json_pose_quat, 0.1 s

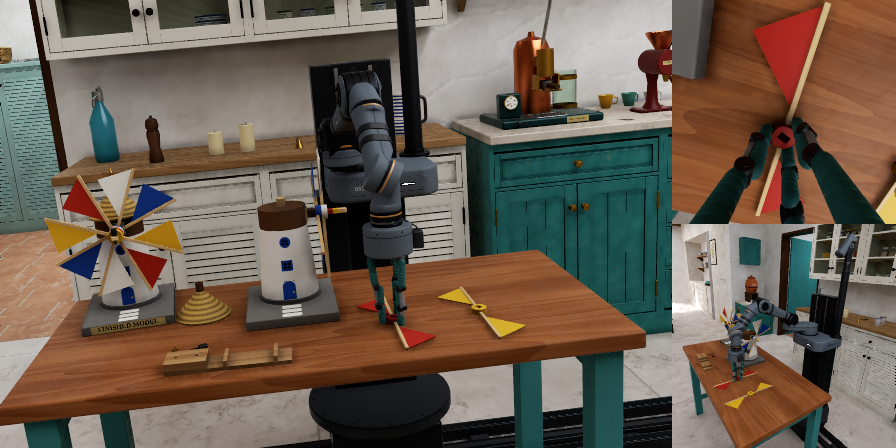R 640 -26 14, 0 0 -100, -86 51 0, 30. Base. Camera 2079 -227 583, -97 7 -24, 9 99 -9
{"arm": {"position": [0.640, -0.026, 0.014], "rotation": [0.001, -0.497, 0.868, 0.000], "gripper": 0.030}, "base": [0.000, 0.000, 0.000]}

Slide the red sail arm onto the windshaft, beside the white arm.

{"arm": {"position": [0.640, -0.026, 0.024], "gripper": 0.024}}
